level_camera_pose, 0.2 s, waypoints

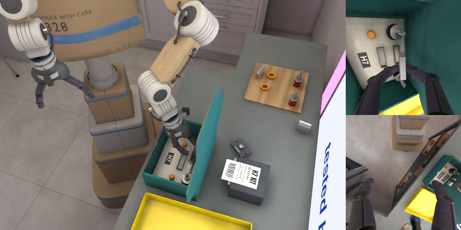R -360 647 553, 0 100 0, 99 0 17, 126, tips 0 -74 146, 0 74 147. L -3 887 497, 33 92 -22, 87 -39 -32, 8, tips 0 11 146, 0 -14 146. Base. Camera 985, -6 80 60, 100 7 0
R410662388500600500599500517126t500500500i500500500 L499722374533592478587461468008t500500500i500500500 B500500500

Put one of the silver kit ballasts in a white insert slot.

L500727374529593480588465467000t500489495i500518492
